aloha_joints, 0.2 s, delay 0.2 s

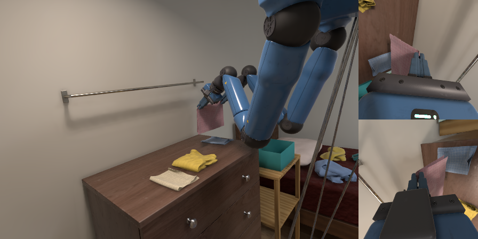R joints 5 15 133 3 -98 88, 578 -244 430, 76 -1 -65, -65 0 -76, 8. L joints -38 25 116 -28 -96 -67, 579 -42 430, 77 0 -64, 64 0 77, 2. Torso joints 764. Base. Camera -78 763 558, 70 -69 -18, -71 -70 -10
[-0.667, 0.429, 2.016, -0.496, -1.674, -1.161, 0.02, 0.081, 0.257, 2.321, 0.054, -1.713, 1.529, 0.08, 0.764, 0.000, 0.000, 0.000]

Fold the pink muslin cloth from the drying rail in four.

[-0.660, 0.423, 2.009, -0.484, -1.678, -1.159, 0.05, 0.075, 0.242, 2.315, 0.049, -1.698, 1.531, 0.05, 0.764, 0.000, 0.000, 0.000]
